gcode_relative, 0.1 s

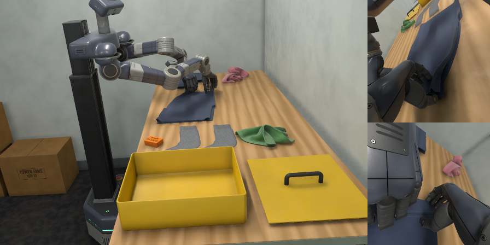R 561 205 27, 0 0 -100, 38 92 0, 42, tips 15 18 124, 21 75 125, 4 75 125, -12 76 121, -28 78 109. L 440 213 28, 2 -5 -100, -37 93 -5, 41, tips 15 -19 124, 21 -75 125, 4 -75 126, -13 -76 122, -28 -78 109. Base. Camera 483 -1810 639, -4 93 -38, 100 1 -8

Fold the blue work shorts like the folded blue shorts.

T1 G91 G1 X0.0 Y-0.2 Z-1.4 A0.0 B0.0 C0.0 S42.1
T2 G91 G1 X-0.1 Y0.3 Z-1.5 A0.0 B0.0 C0.0 S41.0
